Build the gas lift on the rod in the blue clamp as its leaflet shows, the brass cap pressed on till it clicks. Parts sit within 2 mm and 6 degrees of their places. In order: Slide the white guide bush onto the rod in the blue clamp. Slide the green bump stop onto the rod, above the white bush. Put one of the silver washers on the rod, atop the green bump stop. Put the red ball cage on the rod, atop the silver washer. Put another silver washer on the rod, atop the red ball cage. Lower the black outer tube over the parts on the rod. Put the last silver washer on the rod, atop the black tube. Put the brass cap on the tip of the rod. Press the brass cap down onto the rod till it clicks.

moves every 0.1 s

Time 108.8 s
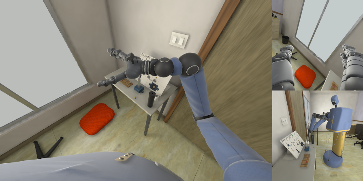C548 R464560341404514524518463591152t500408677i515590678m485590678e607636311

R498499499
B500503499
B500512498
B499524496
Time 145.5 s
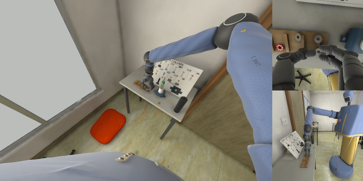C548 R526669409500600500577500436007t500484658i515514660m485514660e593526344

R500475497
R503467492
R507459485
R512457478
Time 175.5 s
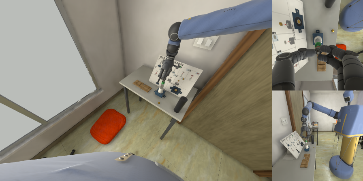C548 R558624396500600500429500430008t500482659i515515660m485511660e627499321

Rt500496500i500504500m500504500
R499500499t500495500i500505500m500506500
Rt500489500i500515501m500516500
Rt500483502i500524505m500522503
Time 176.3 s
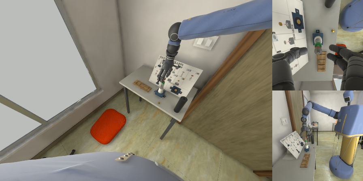C548 R558625396500600500429500430062t500458669i515544670m485541671e627499321

Rt500497502i500497500
Rt500499499
Rt500500499
hold
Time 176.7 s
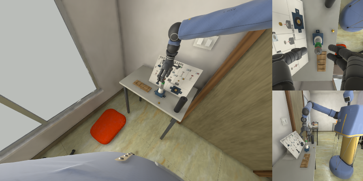C548 R558625396500600500429500430062t500457669i515542670m485542671e627499321

R498496500
R498488500
R499480498
R502477495500497498500
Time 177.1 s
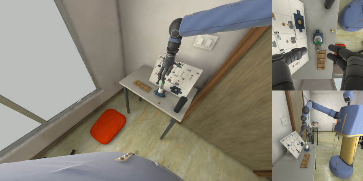C548 R558619396500600500430501429062t500457669i515542670m485542671e627497319

R506480489499493495500
R511484479499487492500
R515489469499481489500e493474490
R514494464499477487500
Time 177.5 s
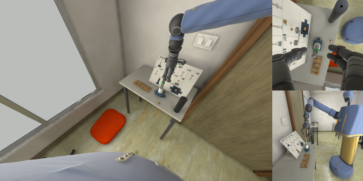C548 R564613385514599502449508415062t500457669i515542670m485542671e625487315

R510498462498476485500
R508502463498476485500
R505505465498476485500
R504508465498476485500e476486504
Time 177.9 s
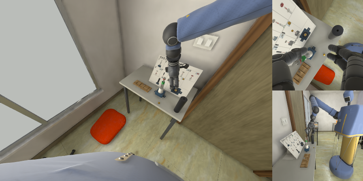C548 R569615372531595508481514403062t500457669i515542670m485542671e619478314

R503509466499476485500e464476503
R503510466499476485500e456475505
R503512465498476485500e461487510
R505516465498476485500e467501515
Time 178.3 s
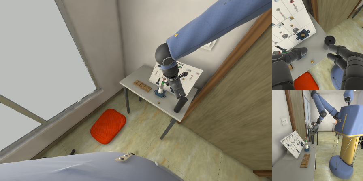C548 R571620357547586522522512403062t500457669i515542670m485542671e602469316

R508519466499477486500e467509520
R509522468499478487500e467517524
R510523472499481488500e466522526
R509519482499486491500e465515519
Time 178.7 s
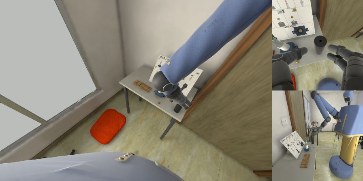C548 R577631343553575539557503418062t500457669i515542670m485542671e586474326

R508513491499492494500e469506511
R504506496499497497500e484502505
Re498501501
R500498499500500500500
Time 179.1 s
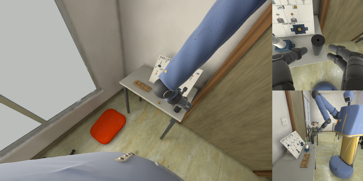C548 R579634341554573542561500421062t500457669i515542670m485542671e577476329

hold
hold
R502506503
R506513506
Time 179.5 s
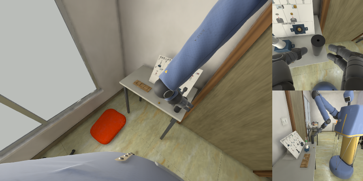C548 R580636343554573542561500421062t500457669i515542670m485542671e578477329

R510516507
R511516508
R511516508
R510515508
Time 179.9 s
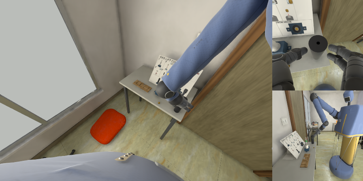C548 R585643346554573542561500421062t500457669i515542670m485542671e584484332

R509513507e511513504
R507510505
R503504503
hold
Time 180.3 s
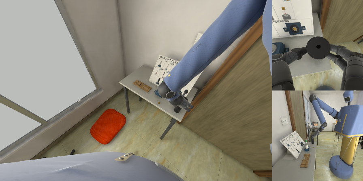C548 R588647349554573542561500421062t500457669i515542670m485542671e587488334

hold
hold
Rt500502498i500496494m500496494
Rt500505492i500495492m500495492
Ri500495493m500496493
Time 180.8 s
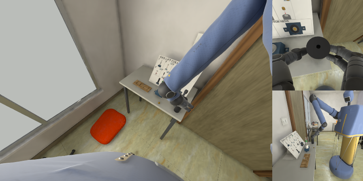C548 R588647349554573542561500421056t500459667i515538666m485538666e587488334

Ri500496494m500496494
Rt500501498i500495497m500495497
Rt500501498i500496498
Rt500502497i500495499m500496499
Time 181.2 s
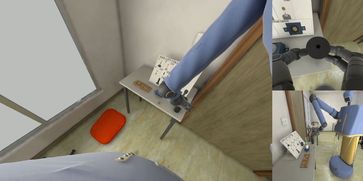C548 R588647349554573542561500421047t500463660i515533660m485532661e587488334

Rt500503498i500500499m500494499
Rt500499503
Rt500502501i500498499m500499499
Rt500507498i500493498m500496498
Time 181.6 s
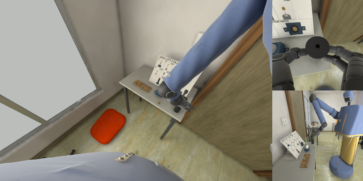C548 R588647349554573542561500421046t500463661i515532660m485530660e587488334

Rt500513495i500490497m500493497
R499498499t500514495i500490497m500491497
R499490499t500513495i500490497m500490497
R498481500
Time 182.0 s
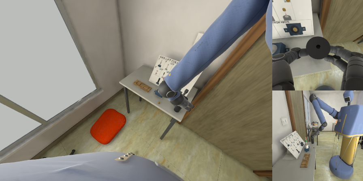C548 R588645348554573542561500421043t500465660i515531660m485530660e587487333

R496476505500498500500
R493475511500495500500
R490471519500491500500
R487468525500488500500e521474476
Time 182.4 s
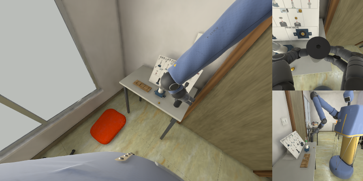C548 R585633355549573547569500428043t500465660i515531660m485530660e592477325

R485464526500486500500e527472471
R485461525500483500500e536473465
R485459524501482501500e544476460
R486458522501481501500e549480457
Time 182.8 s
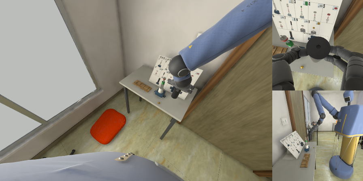C548 R579619366538573556583500444043t500465660i515531660m485530660e604464311

R486457521500480501500e553486453
R485457521500481501500e555491453
R484457521500481501500e552497455
R483459522500481501500e550504459
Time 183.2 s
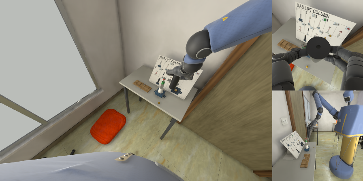C548 R571599377518573565597499474043t500465660i515531660m485530660e624458292

R480462525501482501500e557524471
R479467528501483501500e558542486
R481481530500486501500e539537498
R481492529500489501500
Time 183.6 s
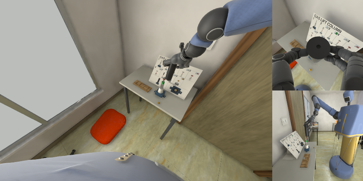C548 R562588390502574568600500497043t500465660i515531660m485530660e642469286

R482497523501492500500
R487499515501495500500
R494500506
R498499500
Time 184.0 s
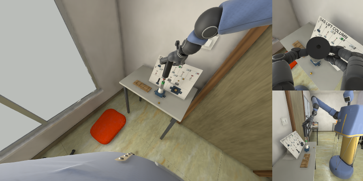C548 R559588396498573568600499503043t500465660i515531660m485530660e643472289

R499498499
hold
hold
hold
